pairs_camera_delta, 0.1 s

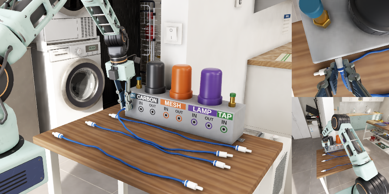R -80 31 1216, 11 90 43, 81 17 -57, 14. Base. Camera 1209, 0 -96 -29

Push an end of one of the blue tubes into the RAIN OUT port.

position x=+2 y=+0 z=+3 rotation rx=+0.6 ry=+0.0 rz=-0.2 grip=-14 | base forward=+0 left=+0 turn_left=+0.0
